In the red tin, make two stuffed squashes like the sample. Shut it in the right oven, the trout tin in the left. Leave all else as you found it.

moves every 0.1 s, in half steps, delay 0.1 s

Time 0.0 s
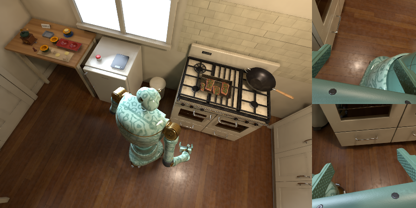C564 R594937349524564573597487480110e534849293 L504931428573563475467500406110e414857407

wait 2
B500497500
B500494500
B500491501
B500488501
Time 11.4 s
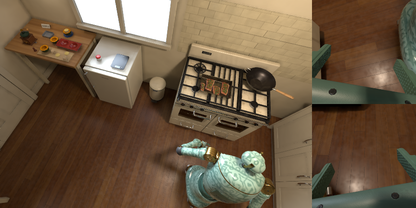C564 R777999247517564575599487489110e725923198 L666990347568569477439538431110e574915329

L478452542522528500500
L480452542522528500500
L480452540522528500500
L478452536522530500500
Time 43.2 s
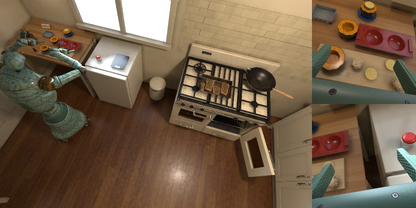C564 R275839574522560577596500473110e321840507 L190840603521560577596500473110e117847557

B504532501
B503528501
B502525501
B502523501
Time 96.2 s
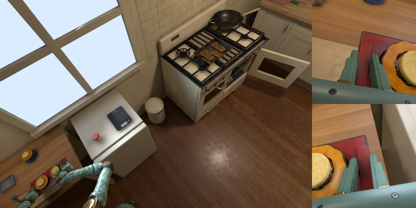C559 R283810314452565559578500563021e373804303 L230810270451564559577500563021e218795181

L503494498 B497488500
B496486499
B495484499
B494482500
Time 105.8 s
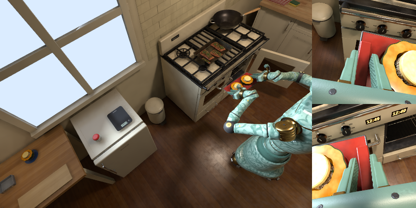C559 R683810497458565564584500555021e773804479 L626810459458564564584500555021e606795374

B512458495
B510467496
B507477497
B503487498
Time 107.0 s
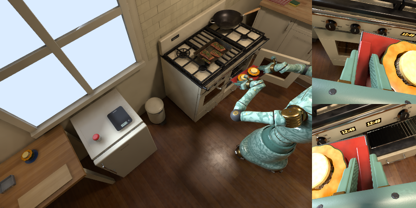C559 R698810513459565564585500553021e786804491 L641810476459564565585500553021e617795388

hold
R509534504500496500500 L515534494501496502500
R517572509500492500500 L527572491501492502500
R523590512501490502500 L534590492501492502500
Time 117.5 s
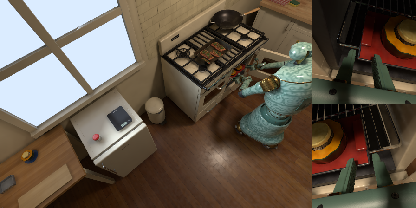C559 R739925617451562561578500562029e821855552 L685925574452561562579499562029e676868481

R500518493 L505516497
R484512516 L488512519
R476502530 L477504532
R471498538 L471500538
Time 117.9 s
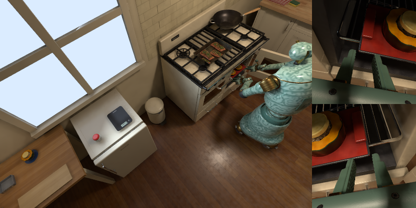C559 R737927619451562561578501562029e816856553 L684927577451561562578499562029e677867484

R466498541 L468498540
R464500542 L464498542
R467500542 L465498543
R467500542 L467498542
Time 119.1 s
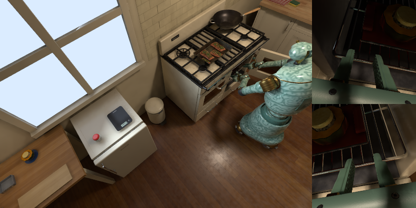C559 R734922620451562561578500562040e817853556 L681922579452561562579499562039e674867484

R524454421500500500507e574504473 L534454427501500502508
R515450419 L528450428
R513450419500500500507 L525450428500498500507
R512450417 L524448426
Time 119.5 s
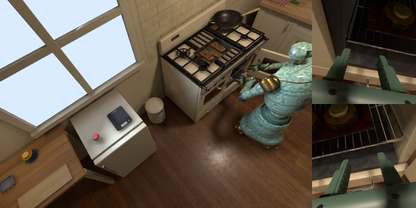C559 R738912603451562561579500562054e831854550 L688912563452561563579499562054e672871470

R511450420 L524448426
R508462442 L514462448
L506482478
R500496496
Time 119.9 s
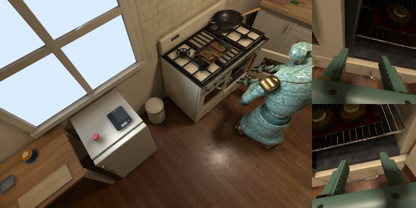C559 R740904591451562562579500562054e837854546 L691904552452561562579499562054e673872461

hold
hold
R500500500
L500500500
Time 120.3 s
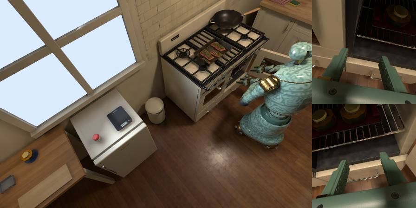C559 R740904591451562562579500562054e837854546 L691904552451561562579500562054e673872461

L500502500
hold
hold
L500498500
B497497500
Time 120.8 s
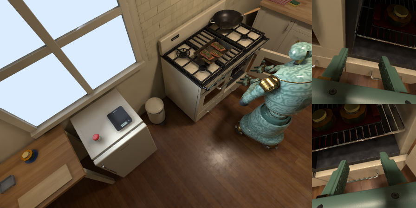C559 R740904591451562562579500562054e837854546 L691905553451561562579500562054e673872461

B490490501
L502498499 B482482502
B475474502
B470469502
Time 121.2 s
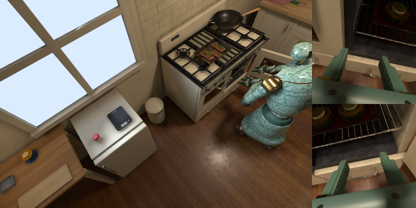C559 R747905588451562561578500562054e846854543 L698905550451561562578500562054e682872457

B468466502
B467466503
B469469503
B475475502
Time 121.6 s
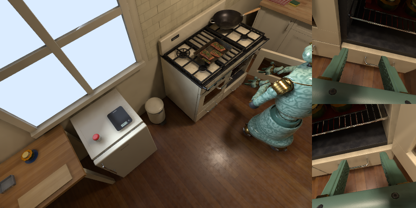C559 R765904581451562561578500563054e864854537 L716905542450561562578500563054e701872450

B482481501
B490489501
hold
hold
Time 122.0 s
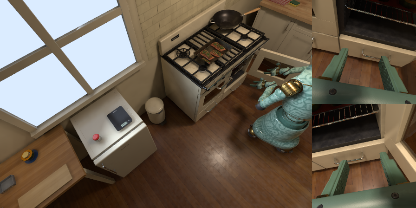C559 R774904577450562561578500563054e870854534 L725905538450561562578500563054e708872447

hold
hold
hold
hold
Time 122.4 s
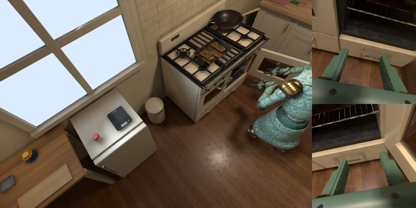C559 R773904578450562561578500563054e870854534 L724905539450561562578500563054e708872447

R517458502 L480490489507492489500
R534416506 L459482477515484478497
R540398509 L452480473516480472500
R540400509497500499500 L452482473514478473500
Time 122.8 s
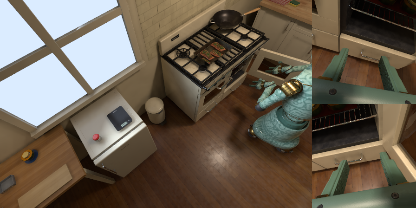C559 R778893578450562561578500563054e877847537 L719902535453563562572487568051e703871441

R543402510489502502500 L452480473515478475500
R544404509482504501500 L452478473517480474500
R548406511475504501500 L453480474516480472500
R554410513469504502500 L453480474514480473500
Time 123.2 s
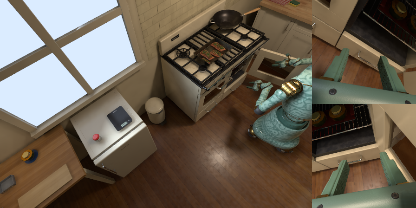C559 R787873580451567555579507561054e887831542 L708898530456565562555465575051e697868431

R559416519466504501500 L453480474515480475500
R564424523464506502500 L452480473517480474500
R568440525463506503500 L452480473517480474500
R573454529463506503500 L453478474515478475500
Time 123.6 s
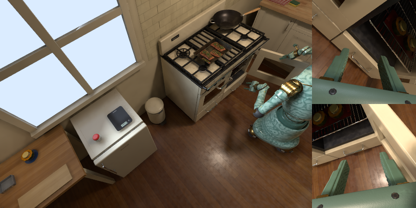C559 R800857584452579539581523555054e897813541 L698894524460566564535446577051e691863421

R577470536464506502500 L453478474514478473500
R576488539464504502500 L453480474514480473500
R577506541463504503500 L452480473517480474500e467458459
R579522540463506503500 L453480474517480474500e470456460
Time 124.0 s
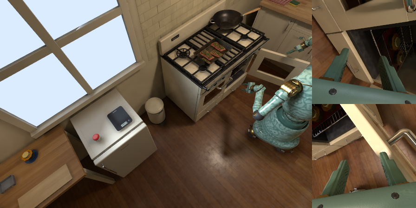C559 R817852593451586518582538543054e900807538 L688889518464566566510433573051e685855412

R576540539463506501500 L451478475515480475500
R572554537465506500500 L451478475515480475500
R567568532468506500500 L453480474516480472500
R561570525470504501500 L455480475515480475500
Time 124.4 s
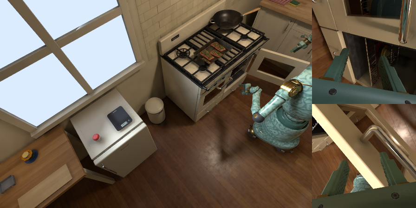C559 R833862601451587496583549528054e896812542 L677885513467565569485425564051e680845403

R536544514482502501500 L472488484508488486500
R511516503 L490496494502496496500
R502502499
hold
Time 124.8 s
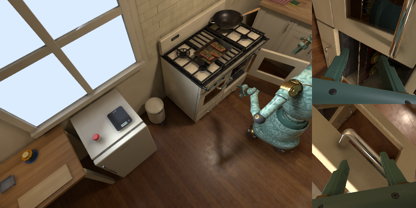C559 R839870604449585487583552521054e893815544 L672883510468564570473423558051e679842400

R497504499
R482530497
R467556491499500498496
R467558491
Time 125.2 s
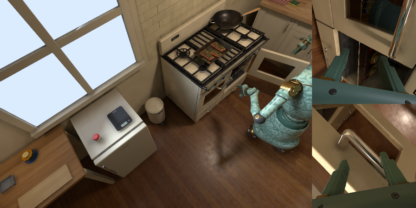C559 R837874603450586487583552521053e891818545 L672883510468564570473423558051e679842400

R473546493502502499496
R478536494
R483532494
R489518497
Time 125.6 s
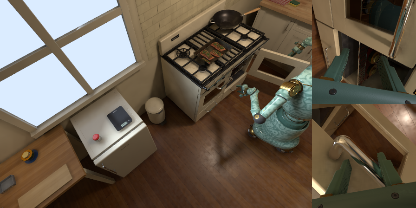C559 R831884602450586488583551521046e889822545 L672883510468564570473423559051e679842401

R496506498
hold
R502498499500500500497
R500498500500500500497
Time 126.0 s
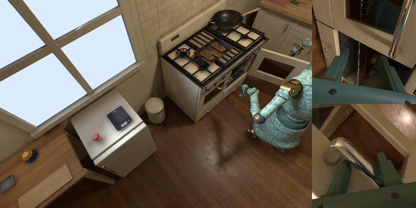C559 R830886602450586488583551521046e889823545 L672883510468564570473423559051e679842401

R499498498
R493498488500502500500
R487498478500506500500
R479498464500510500500
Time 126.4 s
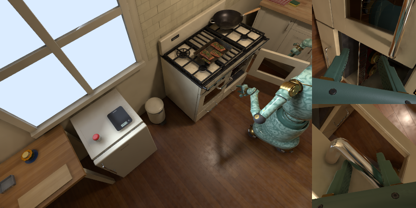C559 R829886600450586488584551520044e890822544 L672883511468564570473423559051e679842401

R472498452500512500496
R459498441500516500500e528478481
R447498433500518500500
R438498430498520501500
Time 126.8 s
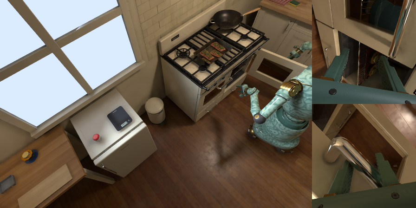C559 R822886589449586494585551511040e896818540 L672883511468564570473423559051e679843401

R433498433499520503496
R427498434499520505500
R422498441500520507500
R416500447501522509500
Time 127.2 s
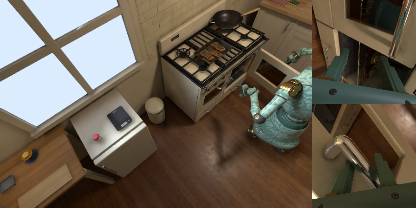C559 R807886575447585502585553498036e896821539 L672883510468564570473423559051e679843401

R414500451501522509496
R410498457501520509500
R408498465501520509500
R405498472502522511500
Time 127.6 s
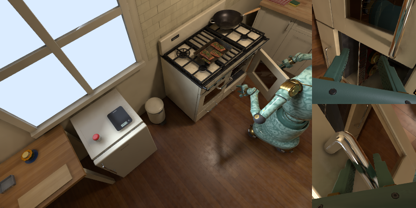C559 R787886565442581511579559486032e887832541 L672883510468564570473423559051e679843401

R405498479503522510497
R403498485502522508500
R403498492502522508500
R402500499503522510500
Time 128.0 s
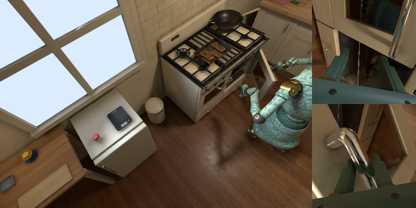C559 R766885561439576522572565474029e869847542 L672883510468564570473423559051e679843401

R402500506503520510500
R401500513504520507500
R403498520506522506496
R407498527505522509500
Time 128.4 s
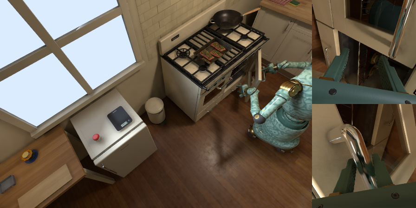C559 R744885563438571533563570466029e847857540 L672883510468564570473423559051e679843401

R409498534505522509489
R412498540506520506500
R421496544506520506500
R437498539503522505500
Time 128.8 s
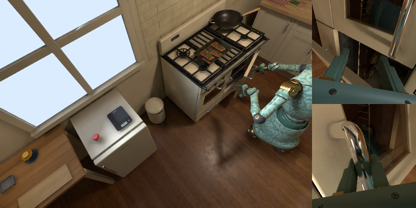C559 R724885571441566546553575460022e825858538 L672883510468564570473423559051e679843401

R452498533502522503494
R465498527503518501500
R474498522502512499500
R480498517502510499500
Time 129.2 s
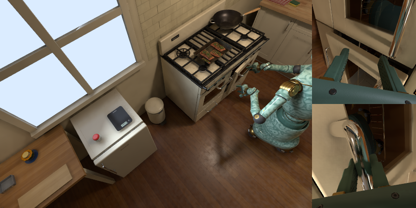C559 R713885579448564556544576453022e812855535 L672883511468564570473423559051e679843401

R481498516500508500500
R483498515500508500500
R486500513500506500500
R497500502
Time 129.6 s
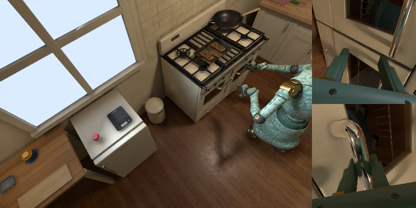C559 R709885583452565560540576449022e805852535 L672883511468564570473424559051e679843401

R498498501502500499500
hold
hold
R500498500500500500500
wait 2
R499498498
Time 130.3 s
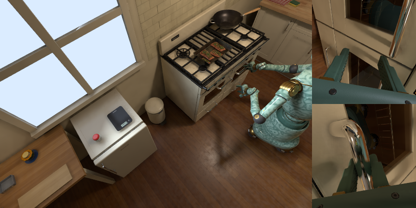C559 R709885583453564560540576449022e805852534 L672883510468564570473423559051e679843401

R499498498500500500524
hold
hold
hold
R510492494500500500504
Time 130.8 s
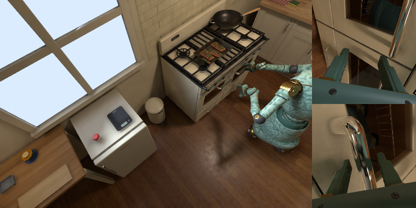C559 R708885583452564560540577449046e805852534 L672883510468564570473423559051e679843400

R528466468
R548448451502500499505
R567452456502502499500
R583470472499504498504 L513496511
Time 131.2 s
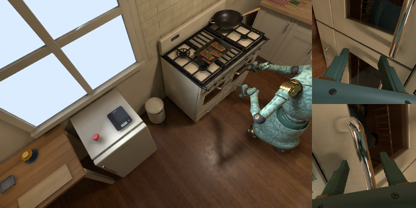C559 R715877576452564560539577450055e813859532 L672883510468564570473423558051e679843401

R595490489499506498500 L543490538500504500500
R600504502500506500500 L569484559500506500500
R604510507500508500500 L579480568500508500500
R604510507500508500500 L579478568500508500500
